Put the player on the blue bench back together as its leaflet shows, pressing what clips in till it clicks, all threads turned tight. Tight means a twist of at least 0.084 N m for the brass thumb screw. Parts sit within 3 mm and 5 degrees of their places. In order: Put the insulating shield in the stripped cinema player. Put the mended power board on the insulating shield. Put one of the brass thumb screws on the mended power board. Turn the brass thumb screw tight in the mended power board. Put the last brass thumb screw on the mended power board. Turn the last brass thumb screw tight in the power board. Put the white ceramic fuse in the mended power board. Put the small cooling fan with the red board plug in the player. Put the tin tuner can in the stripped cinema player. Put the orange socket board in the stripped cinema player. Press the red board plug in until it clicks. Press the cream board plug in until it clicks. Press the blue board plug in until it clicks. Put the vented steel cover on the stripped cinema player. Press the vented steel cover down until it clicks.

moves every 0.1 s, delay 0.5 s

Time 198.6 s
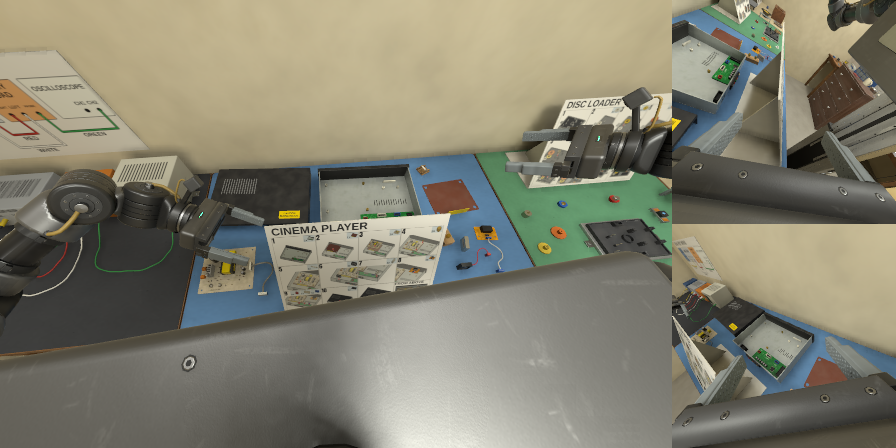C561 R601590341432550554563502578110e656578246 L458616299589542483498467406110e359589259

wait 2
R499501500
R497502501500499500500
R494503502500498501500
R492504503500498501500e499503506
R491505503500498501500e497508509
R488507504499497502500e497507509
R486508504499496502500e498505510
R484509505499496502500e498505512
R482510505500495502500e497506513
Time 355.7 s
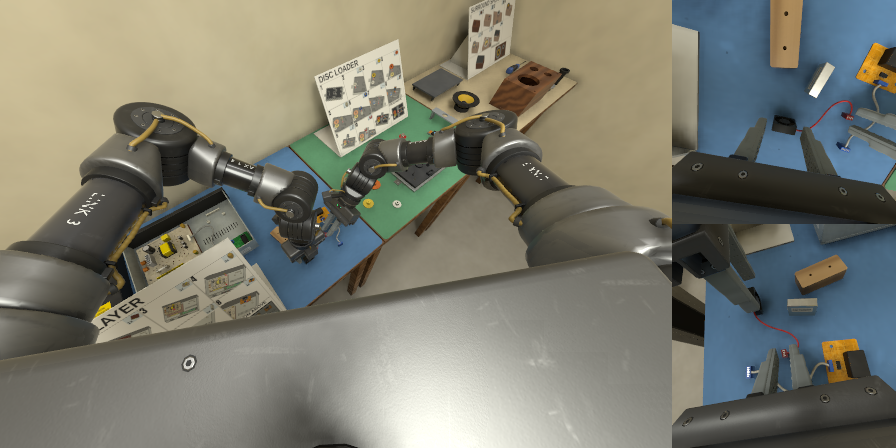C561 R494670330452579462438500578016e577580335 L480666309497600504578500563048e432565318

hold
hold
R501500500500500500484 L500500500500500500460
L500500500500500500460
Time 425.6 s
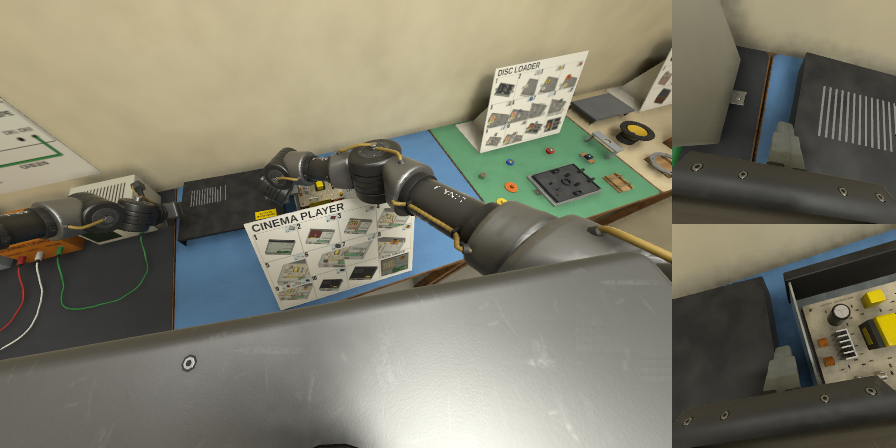C561 R456668372487582556597499523000e523585322 L367668351486582556597501524000e356566271

R496485498 L505485502
R497474499 L505474502e495482497
R499468498 L508468501
R505462499 L514462502
R511460501 L520460503500500499500
R519462504e524478518 L528462505
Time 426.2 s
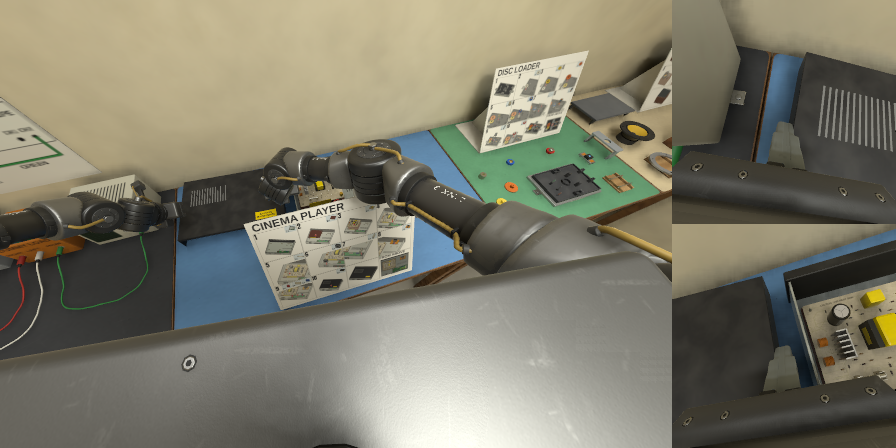C561 R456667372488582556597499523000e523585322 L367667351486582555597501524000e356566270

R525467506500498501500 L534466506501500499500
R531473506 L540472507
R535478506 L544477507501500500500
R538483506499499502500 L547483507e517489530
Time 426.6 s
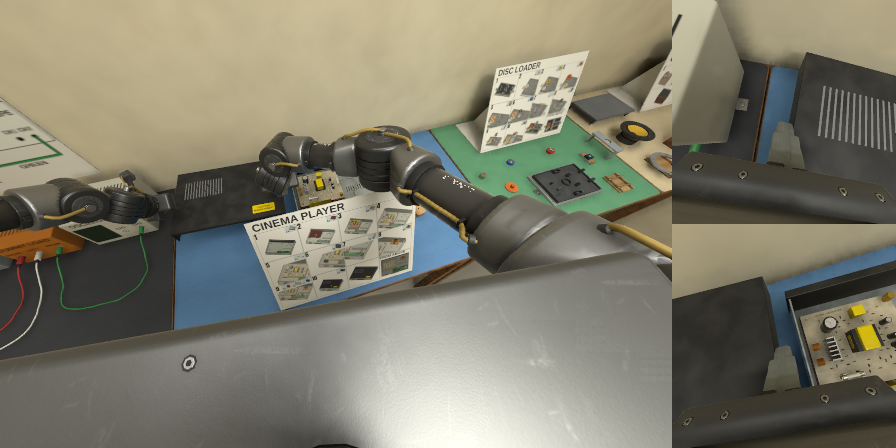C561 R458656372488582556597499523000e527579327 L369655351485582555597501524000e354559269

R539487506 L549487507500500499500
R540491506 L549491507
R539495506500498501500 L549495507501500499500
R539498506 L549498506501500499500
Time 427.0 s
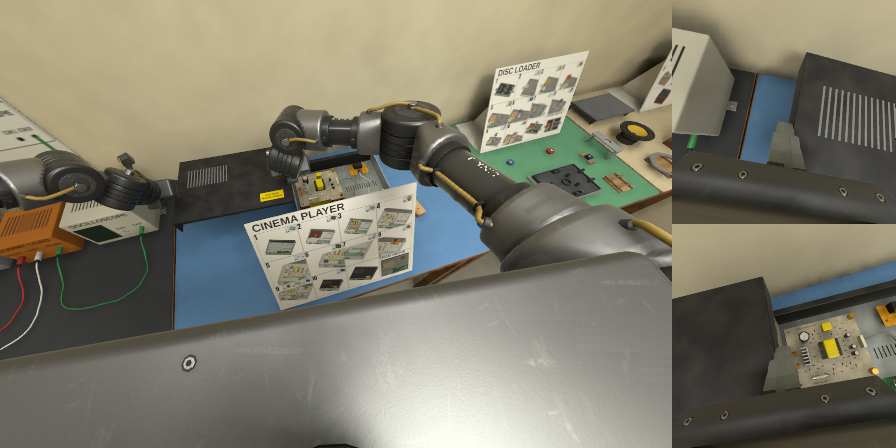C561 R468643374487582556597499524000e538572334 L380642352485582555597501525000e356552272

R540499506 L550499507
R540501505 L550501507500500499500e537500535
R540502505 L549502507
R540504506 L549503506
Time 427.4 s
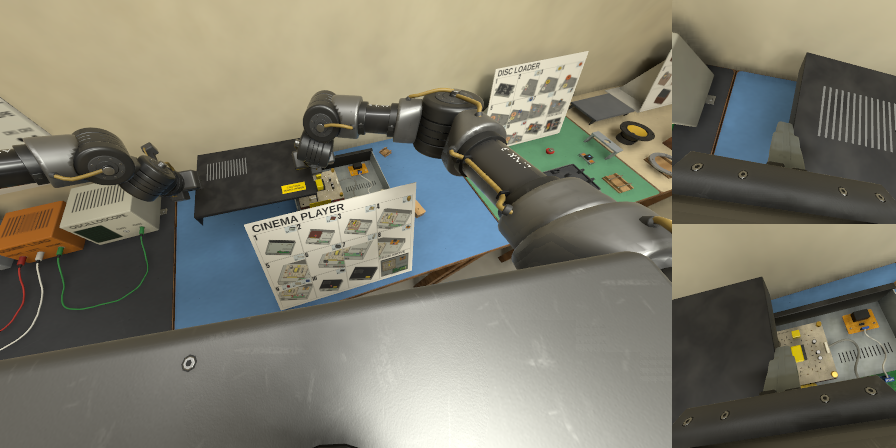C561 R486638377486582556597500525000e556570338 L397638355484582555597502526000e363549284

R540505506 L549505506501500499500
R539506505 L548507506
R539507504500498501500 L548507506
R538508505 L548507506e544506520
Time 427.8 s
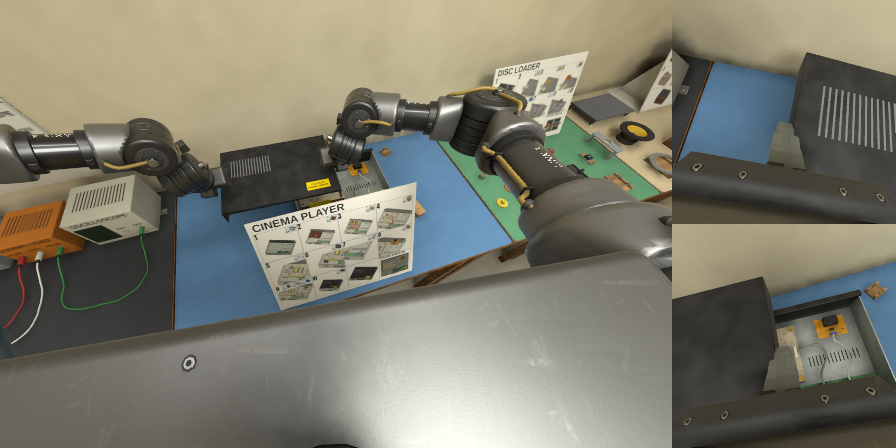C561 R504639381486582556597499526000e574570338 L415638357484582555596502527000e377550297

R539508505 L548508505
R537509504 L546509505
R534509504 L543509505501500499500
R526508503 L536508504
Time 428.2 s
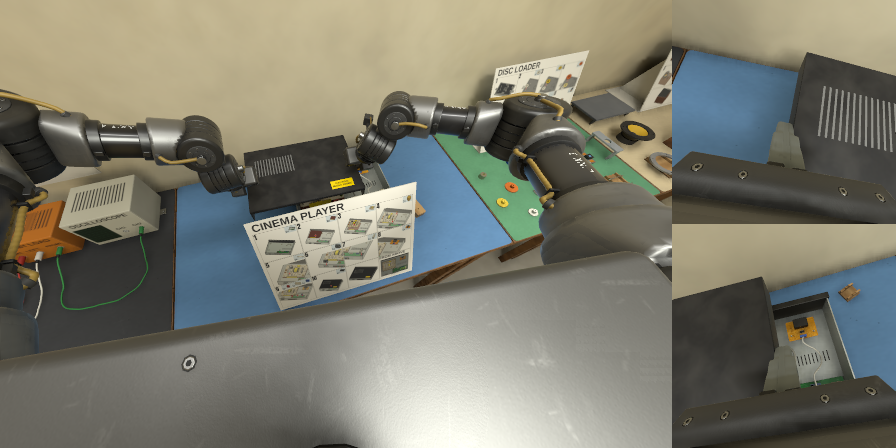C561 R521641384486582556597499526000e592571334 L433641360483582555596502527000e393553308

R518506502 L527507503
R509506500 L517507502
R501507499 L510508501
R497505498 L505505500
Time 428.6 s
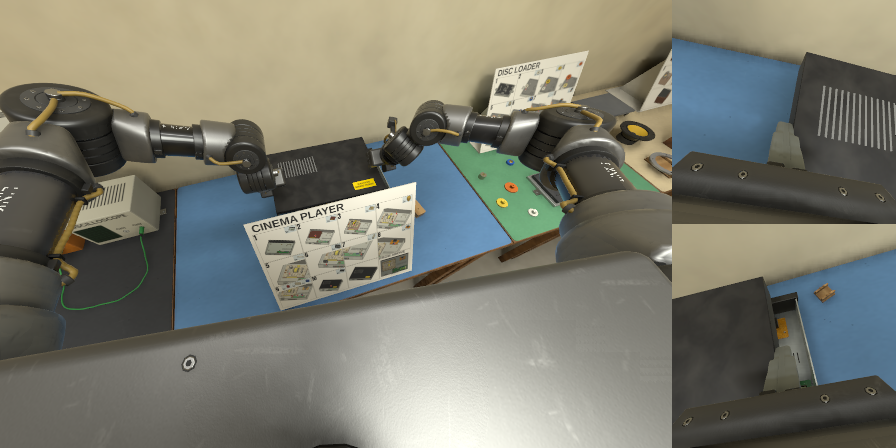C561 R539646386485582556596499527000e607572328 L451645362483582555596502527000e410557315

hold
hold
hold
R496497499 L505499500
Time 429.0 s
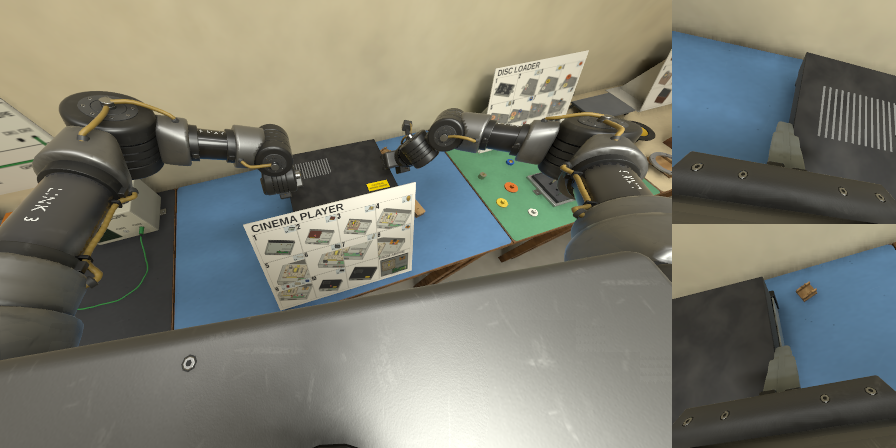C561 R549650388485582555596500527000e614573324 L461649363483582555596502528000e420561317

R497498499500499501500 L506501500
L507502499501500499500
R497499499 L506502499
R496500499 L505502499
R496502499 L505502500
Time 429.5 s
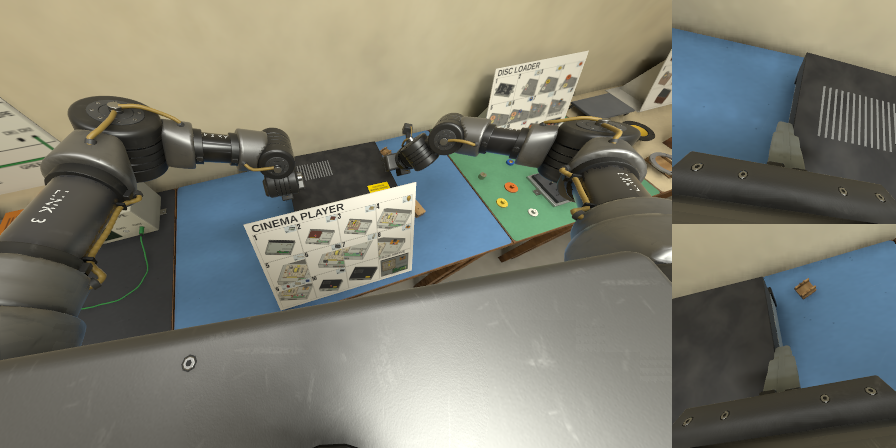C561 R549652388485582555596499527000e614574323 L461651363483582555596502528000e421562317

R495502498 L504503500
R495502498 L504503500
R495503498 L503503500
R495503498 L504503500
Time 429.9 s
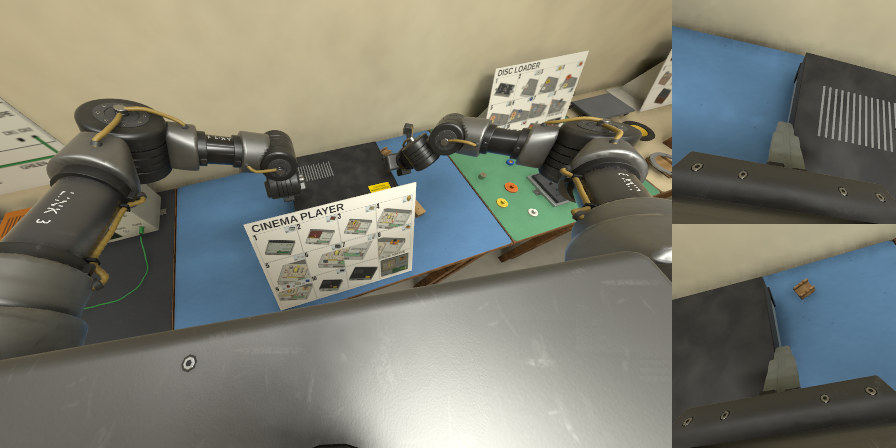C561 R550652388485582555596499527000e615574323 L462652363483582555596502528000e422563317

hold
hold
hold
R495502497501499501500 L504502499
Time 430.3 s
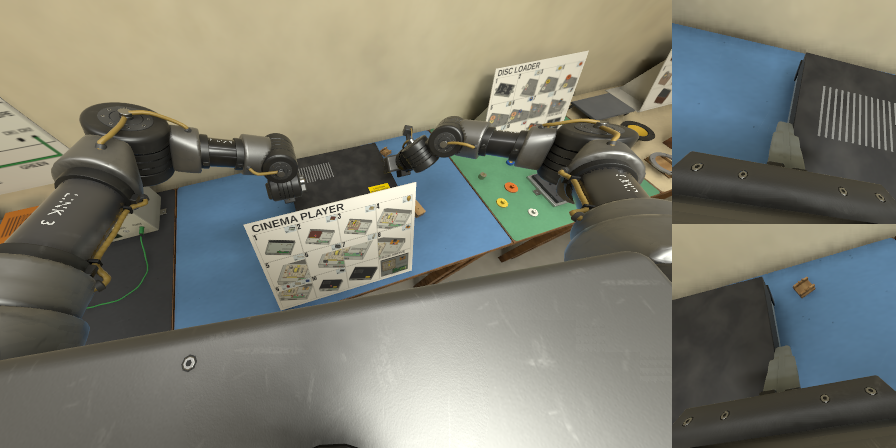C561 R550654388485582555596499527000e615576323 L462654363483582555596502528000e422565317

R495507497 L504506499501500499500
R495509497 L504508499
R495508500e498502501 L504508501
R495508500 L504508502
R494507500 L503508502
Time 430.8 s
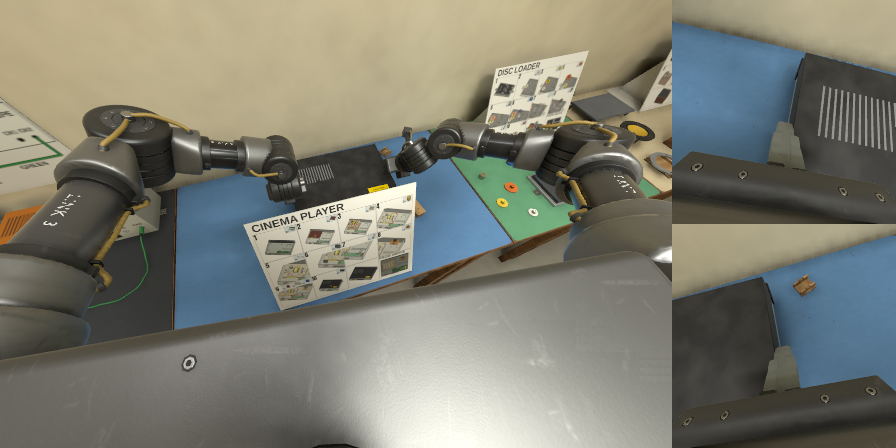C561 R550655388485582555596499527000e614576323 L462655363483582555596502528000e422565317

R494508499 L503508501
R495508499 L504508500
R495506498 L505506499
R495503498 L505504500
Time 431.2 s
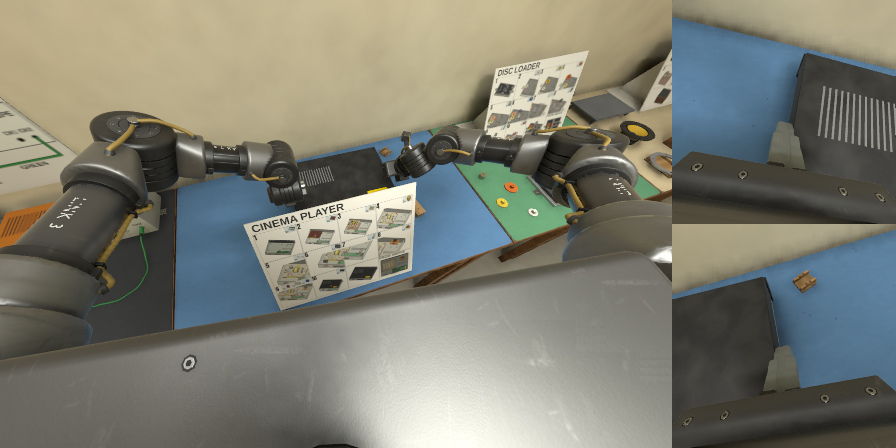C561 R550659388485582556596499527000e614578322 L462659363482581555596502528000e423568316

R494502498 L505503500
R494502498 L505503500
R494504498 L505503500
R494505498 L505504500
